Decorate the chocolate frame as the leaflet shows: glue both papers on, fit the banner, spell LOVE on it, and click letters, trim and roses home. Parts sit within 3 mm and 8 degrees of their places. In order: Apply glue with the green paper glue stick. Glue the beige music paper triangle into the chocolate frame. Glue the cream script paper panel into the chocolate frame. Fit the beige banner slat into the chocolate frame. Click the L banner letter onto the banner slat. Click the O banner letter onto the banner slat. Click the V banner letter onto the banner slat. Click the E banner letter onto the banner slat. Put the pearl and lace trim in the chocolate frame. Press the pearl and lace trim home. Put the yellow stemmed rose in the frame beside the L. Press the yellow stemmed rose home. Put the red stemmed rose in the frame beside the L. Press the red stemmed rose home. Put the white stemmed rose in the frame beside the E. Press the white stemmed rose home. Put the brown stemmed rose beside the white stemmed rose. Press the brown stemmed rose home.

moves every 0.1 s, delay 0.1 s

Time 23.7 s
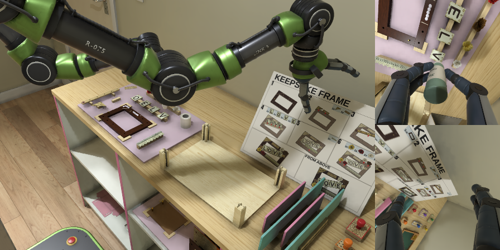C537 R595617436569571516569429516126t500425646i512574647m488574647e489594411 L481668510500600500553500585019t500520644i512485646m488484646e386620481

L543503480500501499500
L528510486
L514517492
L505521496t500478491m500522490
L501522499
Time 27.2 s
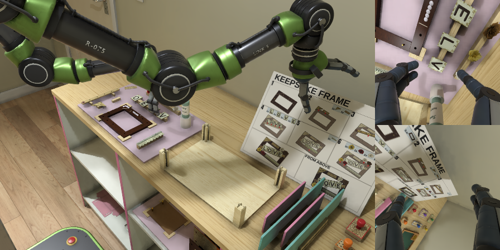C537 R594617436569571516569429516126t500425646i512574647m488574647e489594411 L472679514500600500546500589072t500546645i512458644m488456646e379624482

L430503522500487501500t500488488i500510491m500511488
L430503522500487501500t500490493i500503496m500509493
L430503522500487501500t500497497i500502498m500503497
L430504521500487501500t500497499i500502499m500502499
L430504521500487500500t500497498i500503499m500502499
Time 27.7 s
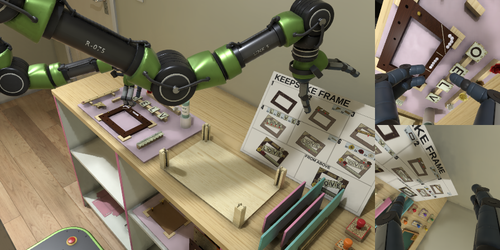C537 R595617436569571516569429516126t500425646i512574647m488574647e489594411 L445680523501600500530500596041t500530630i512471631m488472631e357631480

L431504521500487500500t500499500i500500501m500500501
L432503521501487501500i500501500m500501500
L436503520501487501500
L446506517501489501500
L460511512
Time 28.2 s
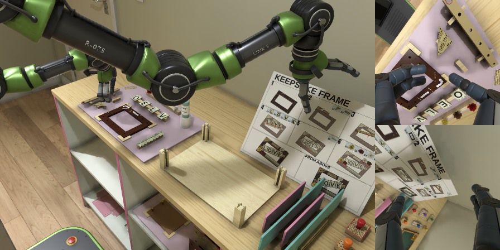C537 R594617436569571516569429516126t500425646i512574647m488574647e489594411 L419682532501600500512500599039t500528629i512473631m488473631e340633474

L474513507
hold
L493505502500499500500
hold
hold
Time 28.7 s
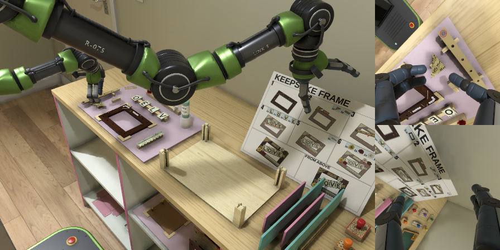C537 R595617436569571516569429516126t500425646i512574647m488574647e489594411 L408686535500600500506500600038t500529629i512473630m488473630e334633471

hold
L499508500
L498515500
L498520500
L498519500
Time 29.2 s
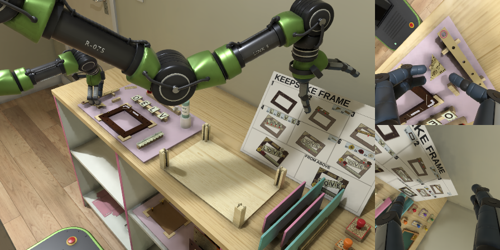C537 R595617436569571516569429516126t500425646i512574647m488574647e489594411 L408688535500600500505500600038t500529629i512473630m488473630e334633471

L498513499
hold
hold
L499500500500500500500
hold
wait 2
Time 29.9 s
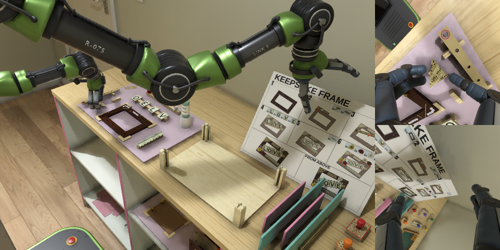C537 R595617436569571516569429516126t500425646i512574647m488574647e489594411 L408693535500600500505500600038t500529629i512473630m488473630e334633471

hold
L500500500
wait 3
Lt500496500i500504500m500504500
Lt500495500i500505500m500505500
Lt500495500i500505500m500505500
Lt500495500i500505500m500505500
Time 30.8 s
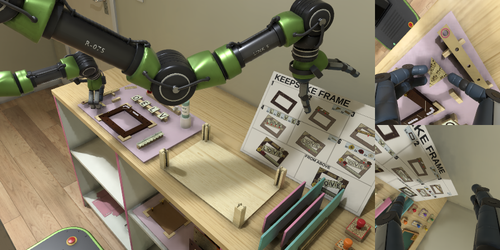C537 R595617436569571516569429516126t500425646i512574647m488574647e489594411 L408693535500600500505500600033t500526629i512476630m488476630e334633471

Lt500495500i500505500m500505500
Lt500495500i500505500m500505500
Lt500495500i500500501m500500501
Lt500498500i500499500m500499500
Lt500498499i500502499m500502499
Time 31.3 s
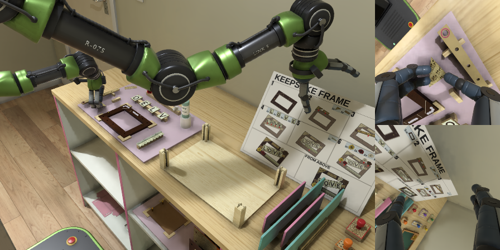C537 R595617436569571516569429516126t500425646i512574647m488574647e489594411 L408693535500600500505500600022t500519630i512481631m488481631e334633471

Lt500497498i500505498m500505498
Lt500495497
Lt500497498i500504499m500504499
Li500503499
hold
hold
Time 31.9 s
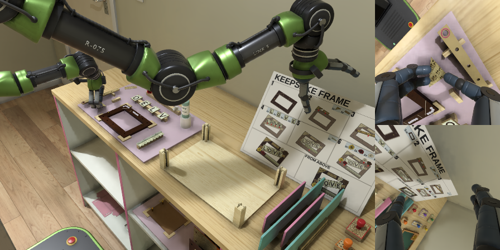C537 R595617436569571516569429516126t500425646i512574647m488574647e489594411 L408693535500600500505500600021t500519629i512481631m488481631e334633471

L502491500
L508483499
L526480498
L545485496
L560492494
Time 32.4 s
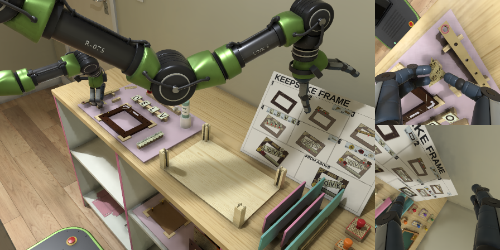C537 R594617436569571516569429516126t500425646i512574647m488574647e489594411 L411689535500600500505500600021t500519629i512481631m488481631e336633472

L565497493
L554504494
L539510495
L521510497
hold
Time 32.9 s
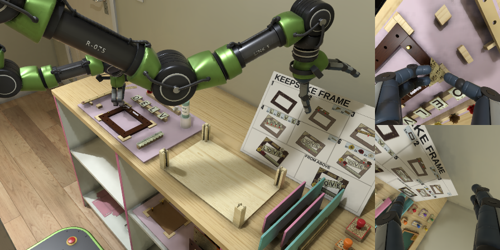C537 R595617436569571516569430516126t500425646i512574647m488574647e489594411 L433689533499600500505500600021t500519629i512481631m488481631e352632480

hold
hold
hold
hold
L498503500
L497507500
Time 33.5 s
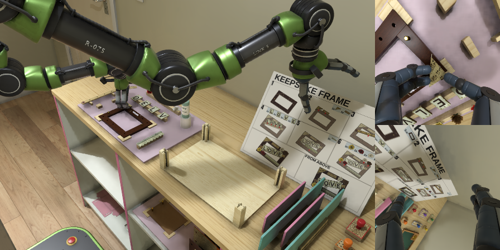C537 R595617436569571516569429516126t500425646i512574647m488574647e489594411 L435690532500600500505500600021t500519629i512481631m488481631e355631481

L497509500
L497508501
L498505501
hold
hold
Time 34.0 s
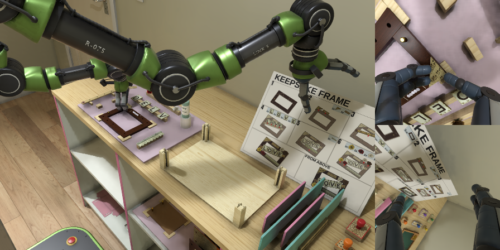C537 R594617436569571516569429516126t500425646i512574647m488574647e489594411 L435693532500600500505500600021t500519629i512481631m488481631e354631481

hold
Lt500498499i500502499m500502499
L499500500t500501499i500499499m500499499
Lt500505500i500495500m500495500
Lt500507501i500494500m500494500
Lt500507501
Lt500503501
Lt500501500
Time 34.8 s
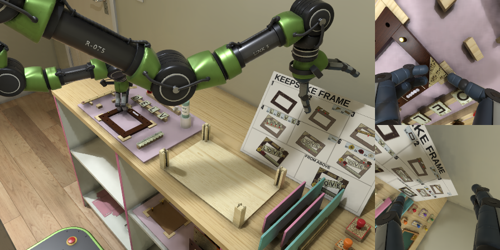C537 R595617436569571516569429516126t500425646i512574647m488574647e489594411 L435693532500600500505500600034t500527630i512475631m488475631e354631481

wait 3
L499496500
L499492500
L499485505
L499479515500499499500
L499479531500495500500
L500485549500491500500
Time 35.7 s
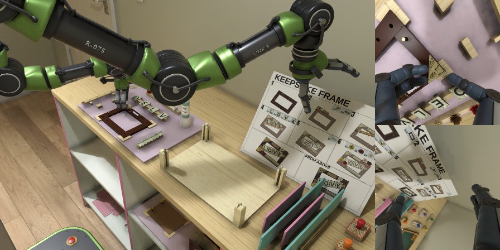C537 R595617436569571516569429516126t500425646i512574647m488574647e489594411 L435690534500600500505500600034t500526629i512475631m488475631e355631481

L500492562500488500500
L500497570500486500500
L500499571500485500500
L500499569501485500500
L499502559501488500500
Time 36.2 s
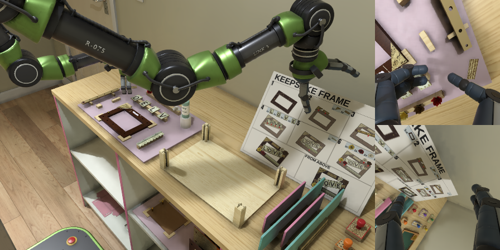C537 R595617436569571516569429516126t500425646i512574647m488574647e489594411 L436686557500600499490501599034t500526629i512475631m488475631e365627492

L499506545501491500500
L499509528
L499507515
hold
hold
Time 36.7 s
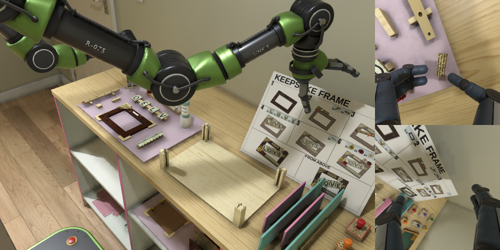C537 R595617436569571516569429516126t500425646i512574647m488574647e489594411 L437689574500600499478500597034t500526629i512475631m488475631e374621502

hold
hold
L498507500
L498514501
L498518501500499499500
L498517501
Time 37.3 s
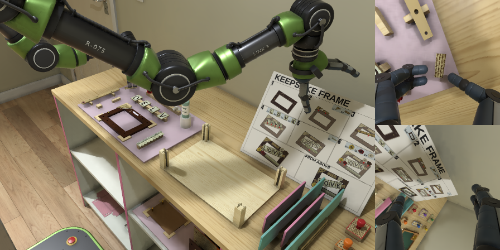C537 R595617436569571516569429516126t500425646i512574647m488574647e489594411 L437691575500600500478500597034t500526629i512475631m488475631e374621503

L498512500
hold
hold
hold
Lt500496500i500504500m500504500
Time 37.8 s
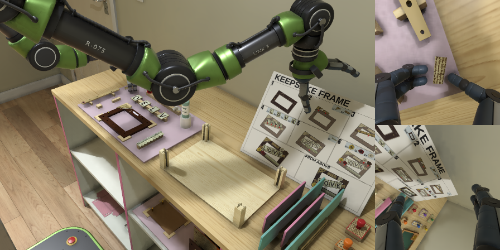C537 R595617436569571516569429516126t500425646i512574647m488574647e489594411 L436695575501600500477500597034t500526629i512475631m488475631e375621504

Lt500495500i500505500m500505500
Li500505500m500505500
Lt500495500i500505500m500505500
Lt500496500i500505500m500505500
Lt500496501i500505500m500505500
